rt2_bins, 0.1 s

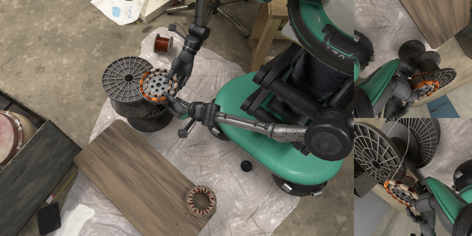R 265 -403 372, 98 21 6, 7 -6 -100, 10, tips 16 47 121, 21 71 124, 4 73 124, -12 71 121, -27 82 109. L 315 -359 353, -4 -100 -6, 0 -6 100, 48, tips 15 -14 124, 21 -78 126, 4 -77 125, -12 -77 122, -27 -79 109. Camera 630 -3 1181, -31 -30 -90, -67 74 -2

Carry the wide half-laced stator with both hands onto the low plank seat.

0 128 128 128 128 128 128 254 128 128 128 128 128 128 128 128 128 128 128 128 128 128 128 128 128 128 128 128 128 147 128 127 128 128 129 128 128 129 128 128 129 128 128 129 128
